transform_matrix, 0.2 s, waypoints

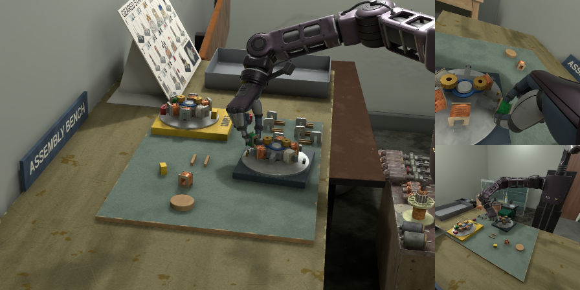R 479 -312 64, -27 18 -95, 54 84 0, 10, tips 14 23 104, 14 54 106, 6 38 53, -8 36 47, -18 35 43. Base. Camera 245 1136 734, 19 -88 -43, -97 -22 3
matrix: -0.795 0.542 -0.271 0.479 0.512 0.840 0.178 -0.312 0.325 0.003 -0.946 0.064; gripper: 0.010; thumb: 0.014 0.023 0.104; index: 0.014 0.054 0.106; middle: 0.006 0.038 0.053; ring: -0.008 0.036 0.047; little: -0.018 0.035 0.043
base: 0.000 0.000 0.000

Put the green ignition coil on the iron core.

matrix: -0.796 0.541 -0.272 0.477 0.511 0.841 0.178 -0.311 0.325 0.003 -0.946 0.065; gripper: 0.000; thumb: 0.015 0.038 0.100; index: 0.015 0.038 0.101; middle: 0.006 0.037 0.053; ring: -0.008 0.035 0.047
